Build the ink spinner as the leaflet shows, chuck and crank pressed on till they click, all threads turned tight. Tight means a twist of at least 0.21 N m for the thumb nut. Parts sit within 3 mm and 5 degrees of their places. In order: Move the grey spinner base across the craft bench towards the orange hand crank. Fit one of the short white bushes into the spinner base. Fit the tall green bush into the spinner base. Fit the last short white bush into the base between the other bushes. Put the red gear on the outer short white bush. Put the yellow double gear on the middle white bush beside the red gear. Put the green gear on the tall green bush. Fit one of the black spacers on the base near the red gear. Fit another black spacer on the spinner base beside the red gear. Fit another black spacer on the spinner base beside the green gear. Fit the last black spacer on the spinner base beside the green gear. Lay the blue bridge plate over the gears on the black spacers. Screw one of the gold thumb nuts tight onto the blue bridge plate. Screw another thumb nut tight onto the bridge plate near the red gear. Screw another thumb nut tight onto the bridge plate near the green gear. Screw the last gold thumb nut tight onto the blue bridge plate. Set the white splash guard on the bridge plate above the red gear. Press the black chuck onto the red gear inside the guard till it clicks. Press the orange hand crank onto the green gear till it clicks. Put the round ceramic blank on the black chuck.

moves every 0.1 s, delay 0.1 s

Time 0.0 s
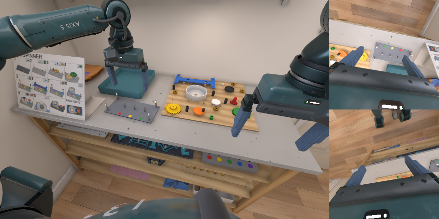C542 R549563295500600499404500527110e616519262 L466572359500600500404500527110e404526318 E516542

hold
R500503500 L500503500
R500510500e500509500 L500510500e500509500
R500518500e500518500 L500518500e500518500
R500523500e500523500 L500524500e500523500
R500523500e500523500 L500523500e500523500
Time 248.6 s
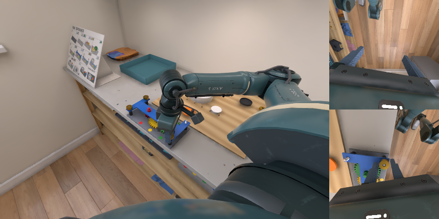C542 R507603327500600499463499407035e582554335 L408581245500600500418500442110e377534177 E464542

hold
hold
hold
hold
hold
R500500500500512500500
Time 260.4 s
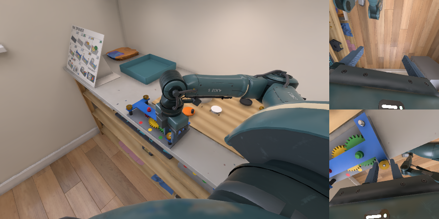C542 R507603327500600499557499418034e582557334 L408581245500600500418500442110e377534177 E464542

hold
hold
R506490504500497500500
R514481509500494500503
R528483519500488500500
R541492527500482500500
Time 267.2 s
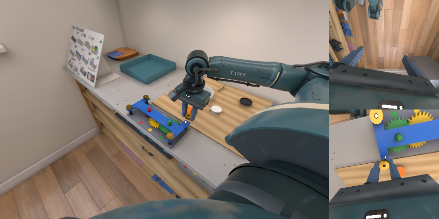C542 R525597345500600500422500563027e597547324 L408581245500600500418500442110e378534177 E464542

hold
hold
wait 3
R500501500
R500503500499500500500
R500505500
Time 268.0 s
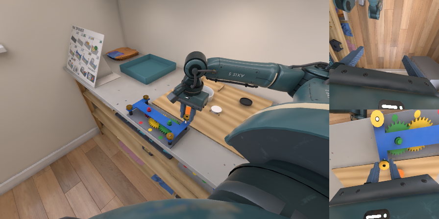C542 R524598345500600500421499561027e597548325 L408581245500600500418500442110e377534177 E464542

R500505500
R500505500
R500505500
R500505500
R500505500
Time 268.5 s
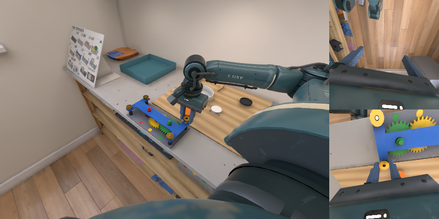C542 R524601345500600499421500561027e597548325 L408581245500600500418500442110e377534177 E464542

R500505500
R500505500
R500500500
hold
hold
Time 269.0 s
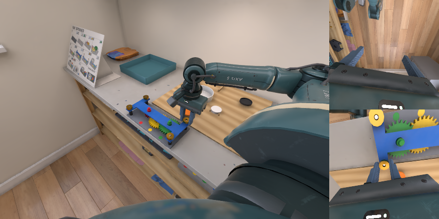C542 R524602345500600499421500561027e597548325 L408581246500600500418500442110e378534177 E464542

hold
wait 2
R500500500500523500500
R500500500500545500500
R500500500500555500500
R500500500500555500500
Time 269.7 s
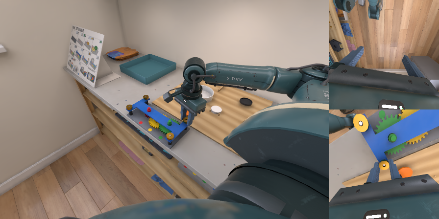C542 R524602345500600500461500592027e597549325 L408581245500600500418500442110e378534177 E464542

R500500500500556500500
R500500500500556500500
R500500500500556501500
R500500500500555501500
R500500500500556500500
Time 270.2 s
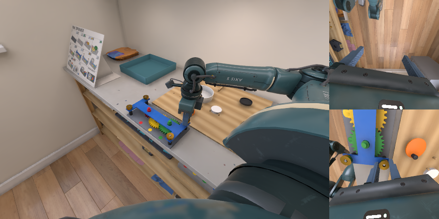C542 R524602345499600500557500582027e597549325 L408581245500600500418500442110e378534177 E464542

R500500500500556500500
R500500500500556500500
R500500500500556500500
R500500500500556500500e500496501
R500500500500556500500
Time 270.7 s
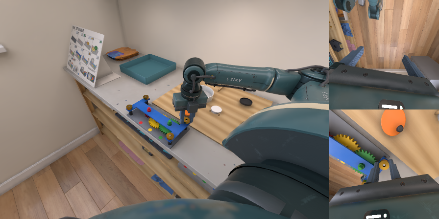C542 R524602345500600500600500496027e596549325 L408581245500600500418500442110e378534177 E464542

R500500500500555500500
R500500500500555500500
R500500500500556500500
R500500500500556500500
R500500500500556500500
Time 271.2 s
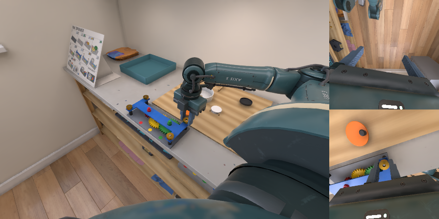C542 R524602345501600500559499419027e596549325 L408581245500600500418500442110e377534177 E464542

R500500500500552500500
R500500500500534500500
hold
hold
R500500500500500500500
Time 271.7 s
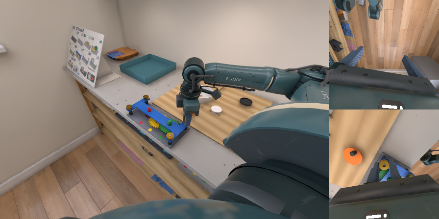C542 R524602345501600499503499400027e596549325 L408581245500600500418500442110e377534177 E464542

R500500500500500500510
R500500500500500500508
hold
hold
R500500500500497500500
R500500500500477500500
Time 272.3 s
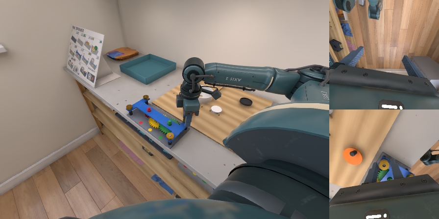C542 R524602345501600499503499400035e596549325 L408581245500600500418500442110e377534177 E464542

R500500500500456501500
R500500500500445501500
R500500500500443500500
R500500500500443500500
R500500500500443500500
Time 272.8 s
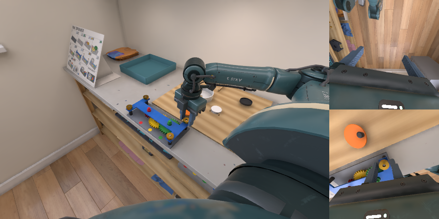C542 R524602345500600499568499427035e596549325 L408581245500600500418500442110e377534177 E464542

R500500500500443500500
R500500500500443500500
R500500500500443500500
R500500500500442500500
R500500500500442500500
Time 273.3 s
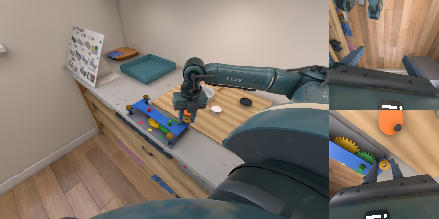C542 R524602345500600499598500521035e596550325 L408581245500600500418500442110e378534177 E464542

R500500500500443500500e501496500
R500500500500443500500
R500499500500443500500
R500500500500443500500
R500500500500443500500
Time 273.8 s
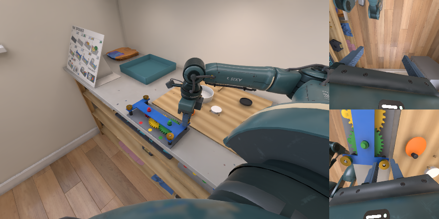C542 R524602345500600500532500595035e596549325 L408581245500600500418500442110e377534177 E464542

R500500500500443500500
R500500500500443500500
R500500500500442500500
R500500500500443500500
R500500500500443500500
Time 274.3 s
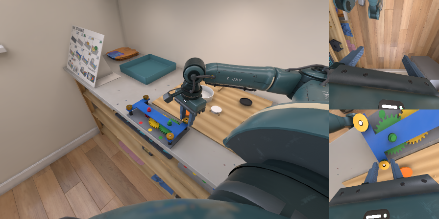C542 R524602345500600500435500576035e596549325 L408581245500600500418500442110e377534177 E464542

R500500500500443500500
R500500500500443500500
R500500500500443500500
R500500500500442499500
R500500500500442499500
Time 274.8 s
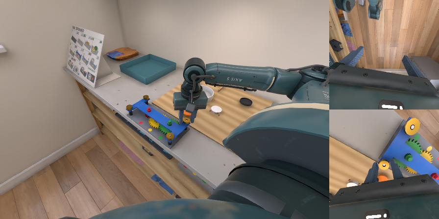C542 R524602345500600499404499474035e596549325 L408581245500600500418500442110e377534177 E464542

R500500500500443500500e499496501
R500500500500447500500
R500500500500466500500
R500500500500486500500
R500500500
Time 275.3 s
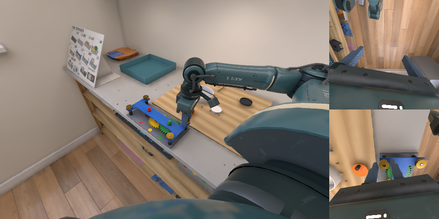C542 R524602345500600500452500412035e596548325 L408581245500600500418500442110e378534177 E464542

R500500500500500500479
hold
hold
hold
R500500500500504500500
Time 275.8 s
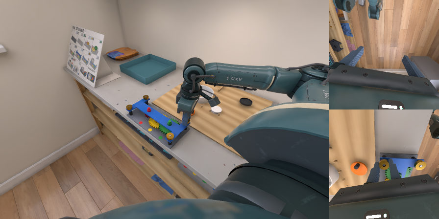C542 R524602345500600500454500411026e596548325 L408581245500600500418500442110e377534177 E464542

R500500500500523500500
R500500500500544500500
R500500500500555500500
R500500500500557500500
R500500500500557500500
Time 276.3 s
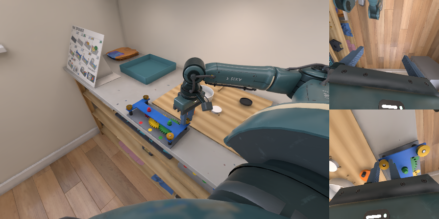C542 R524602345500600499411500454025e596549325 L408581245500600500418500442110e377534177 E464542

R500500500500558500500
R500500500500558500500
R500500500500557500500
R500500500500557500500
R500500500500557500500
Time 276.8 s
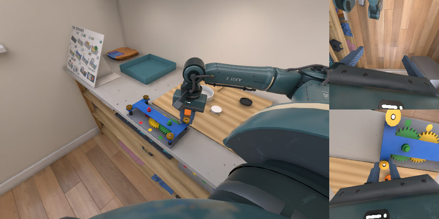C542 R524602345500600499410500544025e596549325 L408581245500600500418500442110e377534177 E464542

R500500500500557500500
R500500500500557500500
R500500500500557500500
R500500500500558500500e501497500
R500500500500558500500
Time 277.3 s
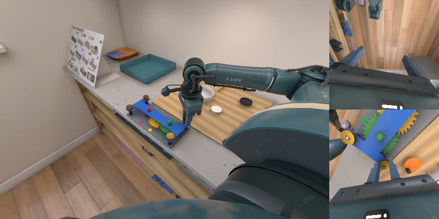C542 R524603345500600499491501600025e596550325 L408581245500600500418500442110e377534177 E464542

R500500500500557500500
R500500500500557500500
R500500500500557500500
R500500500500557500500
R500500500500557500500
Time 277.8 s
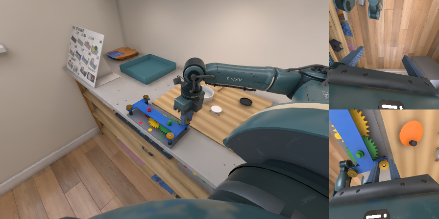C542 R524603345500600499587501550025e596549325 L408581245500600500418500442110e377534177 E464542

R500500500500557500500
R500500500500558500500
R500500500500557500500
R500500500500557500500
R500500500500557500500
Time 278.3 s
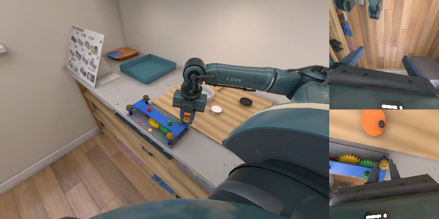C542 R524603345500600500587500451025e596550325 L408581245500600500418500442110e377534177 E464542

R500500500500557500500e499497501
R500500500500558500500
R500500500500554500500
R500500500500535500500
hold
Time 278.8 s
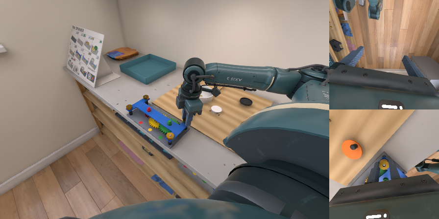C542 R524602345500600500515500401025e596549325 L408581245500600500418500442110e377534177 E464542

hold
R500500500500500500500
R500500500500500500510
hold
hold
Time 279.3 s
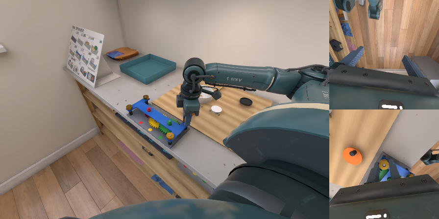C542 R524603345500600500503500400031e596549325 L408581245500600500418500442110e378534177 E464542

hold
R500500500500496500500
R500500500500478500500
R500500500500459500500
R500500500500448500500
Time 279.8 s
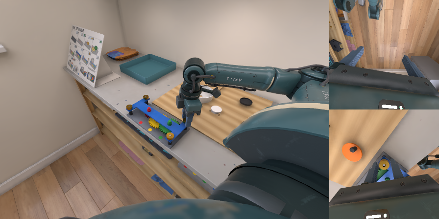C542 R524603345500600500523500403035e596549325 L408581245500600500418500442110e377534177 E464542

R500500500500446500500
R500500500500446500500
R500500500500445500500
R500500500500445500500
R500500500500446500500
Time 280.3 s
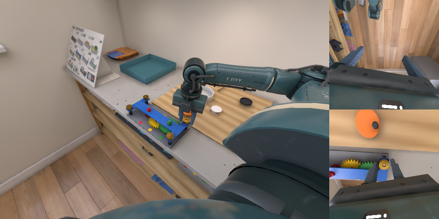C542 R524603345500600499594500465035e596549325 L408581245500600500418500442110e378534177 E464542

R500500500500446500500
R500500500500445500500
R500500500500446500500
R500500500500446500500
R500500500500445500500e501496500
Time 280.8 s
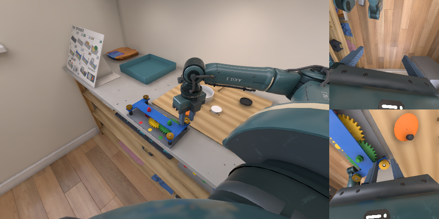C542 R524602345500600499582500558035e596550325 L408581245500600500418500442110e378534177 E464542

R500500500500445500500
R500500500500446500500
R500500500500446500500
R500500500500445500500
R500500500500446500500
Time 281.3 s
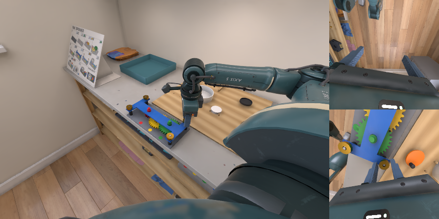C542 R524603345500600500497500600035e596549325 L408581245500600500418500442110e377534177 E464542

R500500500500446500500
R500500500500446500500
R500500500500446500500
R500500500500445500500
R500500500500445500500
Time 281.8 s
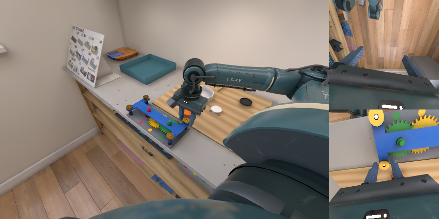C542 R524603345500600500415500553035e596549325 L408581245500600500418500442110e378534177 E464542

R500500500500446500500
R500500500500446500500
R500500500500446500500
R500500500500446500500
R500500500500449500500
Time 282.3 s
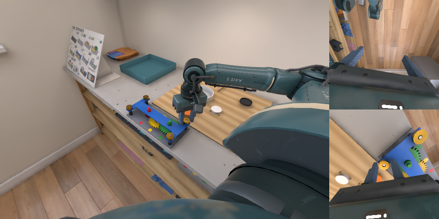C542 R524603345499600500409499459035e597549325 L408581245500600500418500442110e378534177 E464542

R500500500500467499500
R500500500500487499500
hold
R500500501500500500478
hold
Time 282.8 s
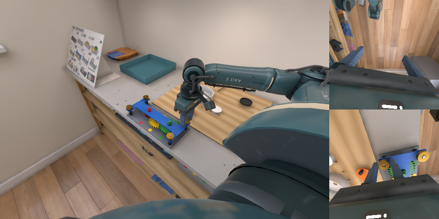C542 R524603345500600499432500427035e596550325 L408581245500600500418500442110e378534177 E464542

R500500500
hold
R500500500500504500500
R500500500500522500500e502496500
R500500500500542500500
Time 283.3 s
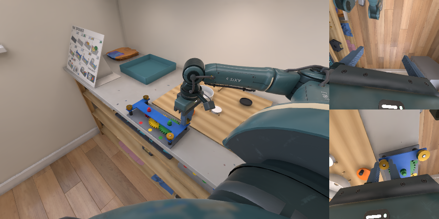C542 R524603345500600499428500431025e596550325 L408581245500600500418500442110e377534177 E464542

R500500500500552500500
R500500500500554500500
R500500500500555500500
R500500500500555500500
R500500500500554500500
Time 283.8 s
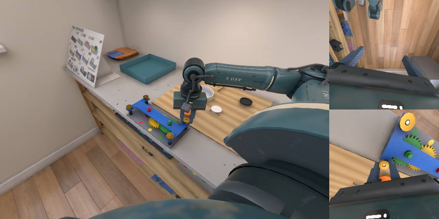C542 R524603345500600499401500517025e596549325 L408581245500600500418500442110e377534177 E464542

R500500500500554500500
R500500500500555500500
R500500500500555500500
R500500500500554500500
R500500500500554500500
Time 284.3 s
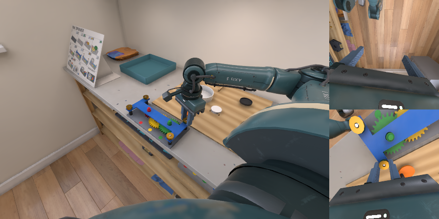C542 R524603345500600499468501595025e596549325 L408581245500600500418500442110e377534177 E464542

R500500500500554500500
R500500500500555500500
R500500500500555500500e501497500
R500500500500554500500
R500500500500554500500
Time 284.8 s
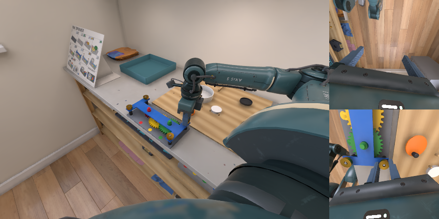C542 R524603345500600499553501585025e597549325 L408581245500600500418500442110e377534177 E464542

R500500500500555500500
R500500500500555500500
R500500500500555500500
R500500500500554500500
R500500500500554500500
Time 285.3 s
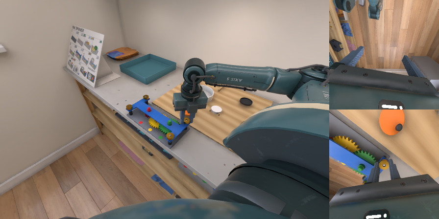C542 R524603345500600500600500503025e597549325 L408581245500600500418500442110e378534177 E464542

R500500500500555500500
R500500500500555500500
R500500500500554500500
R500500500500554500500
R500500500500555500500
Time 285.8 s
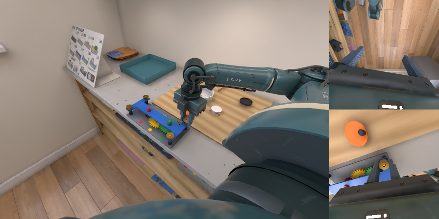C542 R522598340500600500559500419025e594545321 L407576239500600500419500441110e377529171 E464542

R500500500500551500500e501497500
R500500500500533500500
hold
R500500500500502500500
hold
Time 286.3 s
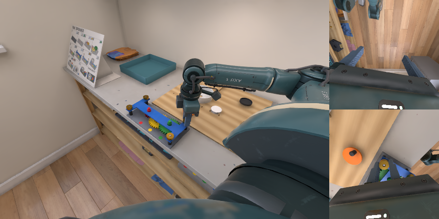C542 R524603345500600500503500400025e596549325 L408581245500600500418500442110e377534177 E464542

R500500500500500500510
hold
hold
hold
R500500500500496500500
R500500500500478500500
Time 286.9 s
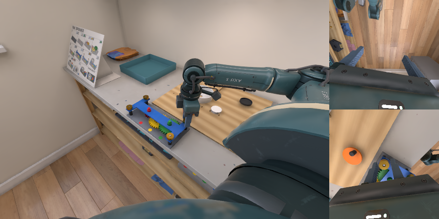C542 R524603345500600500504500400035e596549325 L408581245500600500418500442110e377534177 E464542

R500500500500459500500
R500500500500448500500
R500500500500446500500
R500500500500445500500
R500500500500445500500
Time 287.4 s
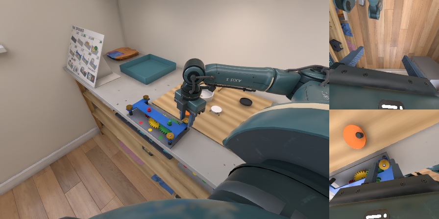C542 R524603345500600500566500425035e596549325 L408581245500600500418500442110e378534177 E464542

R500500500500445500500
R500500500500446500500
R500500500500446500500
R500500500500446500500
R500500500500446500500
